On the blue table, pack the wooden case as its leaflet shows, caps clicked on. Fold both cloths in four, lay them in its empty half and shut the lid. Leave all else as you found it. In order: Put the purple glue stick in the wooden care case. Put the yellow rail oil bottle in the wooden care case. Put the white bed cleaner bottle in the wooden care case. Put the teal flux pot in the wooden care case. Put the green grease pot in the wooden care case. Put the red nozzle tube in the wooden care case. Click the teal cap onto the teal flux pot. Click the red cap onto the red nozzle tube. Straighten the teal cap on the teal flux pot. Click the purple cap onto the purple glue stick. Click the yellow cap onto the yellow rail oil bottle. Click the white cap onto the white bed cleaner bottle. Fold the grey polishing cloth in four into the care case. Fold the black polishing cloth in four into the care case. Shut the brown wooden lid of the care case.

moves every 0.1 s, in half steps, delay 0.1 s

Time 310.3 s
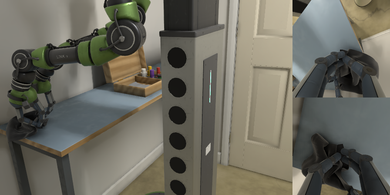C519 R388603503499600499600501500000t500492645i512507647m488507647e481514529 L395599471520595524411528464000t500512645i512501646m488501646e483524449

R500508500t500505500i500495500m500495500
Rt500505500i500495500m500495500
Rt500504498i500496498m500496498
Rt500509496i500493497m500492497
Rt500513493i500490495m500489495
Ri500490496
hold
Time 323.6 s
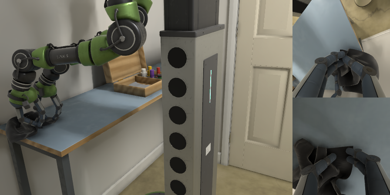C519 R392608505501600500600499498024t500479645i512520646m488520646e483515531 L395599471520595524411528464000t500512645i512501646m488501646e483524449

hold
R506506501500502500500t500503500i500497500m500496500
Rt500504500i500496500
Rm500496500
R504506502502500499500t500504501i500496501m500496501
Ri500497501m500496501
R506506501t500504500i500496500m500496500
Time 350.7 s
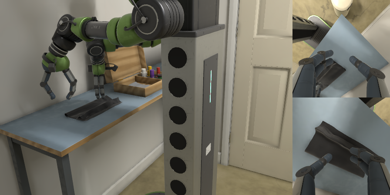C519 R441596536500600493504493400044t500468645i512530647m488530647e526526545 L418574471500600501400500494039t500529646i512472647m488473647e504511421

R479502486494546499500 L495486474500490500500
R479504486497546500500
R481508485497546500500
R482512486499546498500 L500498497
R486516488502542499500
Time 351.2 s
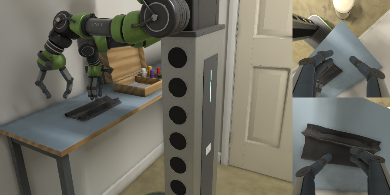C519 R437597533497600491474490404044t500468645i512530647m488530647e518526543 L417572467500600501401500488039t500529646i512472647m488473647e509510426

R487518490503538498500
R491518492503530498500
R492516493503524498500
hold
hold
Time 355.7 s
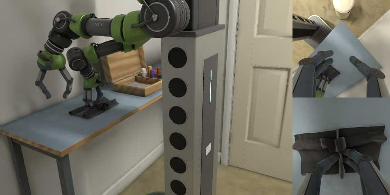C519 R434608531500600499446499416003t500488645i512507647m488509647e503523538 L417571467500600501401500488039t500529646i512472647m488473647e509510426

Ri500499500m500494500
Rt500506498i500495498m500495498
Rt500514494i500490495m500490495
Rt500522490i500484492m500485492
Rt500522489i500483492m500484492
hold
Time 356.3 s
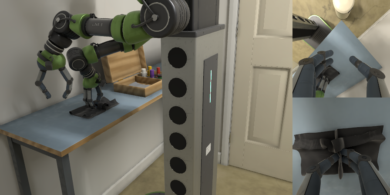C519 R434608531500600499446499416000t500488645i512505647m488507647e503523538 L417571467500600501401500488039t500529646i512472647m488473647e509510426

Ri500484492
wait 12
R504494502495496504500
R505478504489490506500
R506458505483482511500
R506438505477478513500
R509426508475474514500
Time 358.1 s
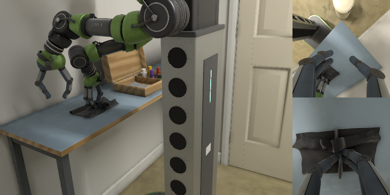C519 R434606531498600495449494414000t500489645i512505647m488507647e507524540 L417572467500600501401500488039t500529646i512472647m488473647e509510426

R511422511475474514500
R514422515475476514500
R515422519477478516500
R518426524478478514500
R522432528480480513500
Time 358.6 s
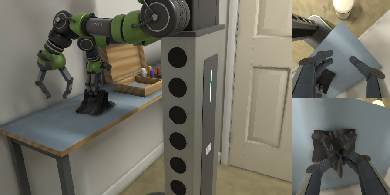C519 R436591533491597478465476410000t500489645i512505647m488507647e520526544 L417571467500600501401500488039t500529646i512472647m488473647e509510426

R528440536485486509500
R532446541
R537452547
R539458551498502501500
R542462554
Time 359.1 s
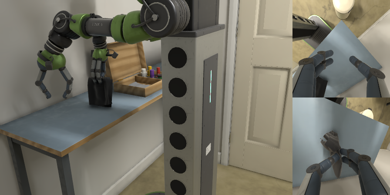C519 R441579539487594468475465410000t500489645i512505647m488507647e529526545 L417571467500600501401500488039t500529646i512472647m488473647e509510426

R543464555
R544464557499502498500
R544464557497504500500
R544466557500504500500
R545468558502506499500
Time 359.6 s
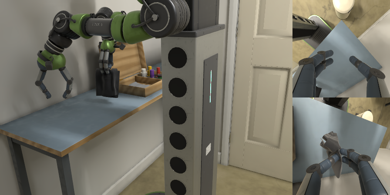C519 R449572550487593467473464411000t500489645i512505647m488507647e536525543 L417571467500600501401500488039t500529646i512472647m488473647e509510426

R545470558503508498500
R545472558505510496500
R542474554506510495500
R540478548506510495500
R532482538505508496500
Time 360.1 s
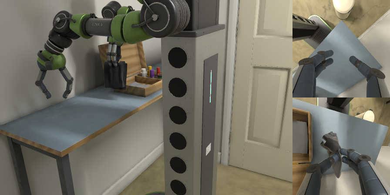C519 R457567561486594469468466412000t500489645i512505647m488507647e541524540 L417571467500600501401500488039t500529646i512472647m488473647e509510426

R525486529503506498500
R516492518
hold
R504498505
R501498502502500499500
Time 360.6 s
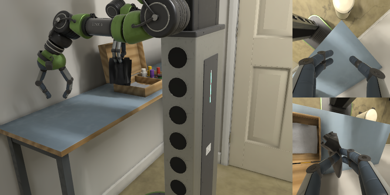C519 R462564567486595471464468412000t500489645i512505646m488507647e542524538 L417571467500600501401500488039t500529646i512472647m488473647e509510426

hold
hold
hold
hold
hold
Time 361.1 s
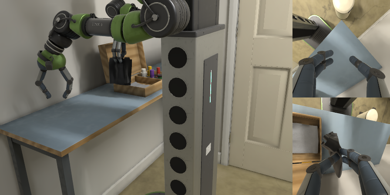C519 R462564567487595472464469412000t500489645i512505646m488507647e542524538 L417571467500600501401500488039t500529646i512472647m488473647e509510426

hold
hold
hold
hold
hold
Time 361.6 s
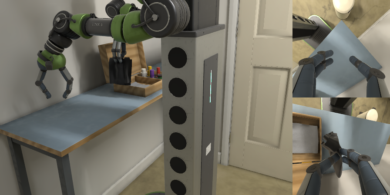C519 R462564567487595472464469412000t500489645i512505646m488507647e542524538 L417571467500600501401500488039t500529646i512472647m488473647e509510426

hold
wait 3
R509500511502502499500
R517500525505504496500
R530498542509506495500
R537498555512508493500
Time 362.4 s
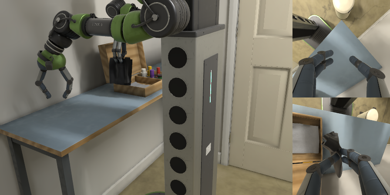C519 R463564568487595473463470412000t500489645i512505646m488507647e542524538 L417571467500600501401500488039t500529646i512472647m488473647e509510426

R545496564514508492500
R547498567515510491500
R548498569515510491500
R548498569515510491500
R548498569515508491500
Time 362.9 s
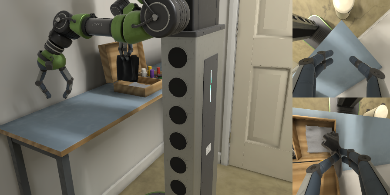C519 R470564580491598481457479412000t500489645i512505646m488507647e542524535 L417571467500600501401500488039t500529646i512472647m488473647e509510426

R548498569517508492500
R550502568518510491500
R549506566518510491500
R547512567519510488500
R546520566519510488500
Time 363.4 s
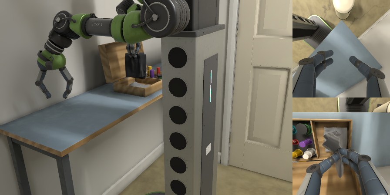C519 R480564593495600492451491414000t500489645i512505646m488507647e541523532 L417571467500600501401500488039t500529646i512472647m488473647e509510426

R545528564519508488500
R542534561519508488500
R538538552517506489500
R532540544515504491500
R524536534514502492500
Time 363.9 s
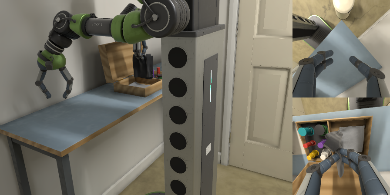C519 R488569606503600503446504416000t500489645i512505646m488507647e539523530 L417571467500600501401500488039t500529646i512472647m488473647e509510426

R518530524
R511518514508500497500
R506510508
hold
hold
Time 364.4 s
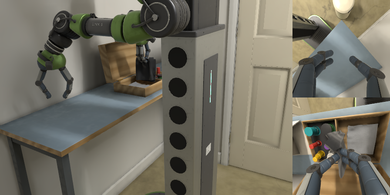C519 R492574611506599510445512417000t500489645i512504646m488507647e539523529 L417571467500600501401500488039t500529646i512472647m488473647e509510426

hold
hold
hold
hold
hold
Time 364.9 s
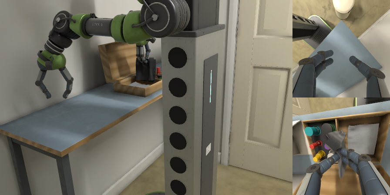C519 R492575611506599510445512417000t500489645i512504646m488507647e539523529 L417571467500600501401500488039t500529646i512472647m488473647e509510426

R498508497
R498516494
R494528489497500500500
R492536486497500502500
R488540481
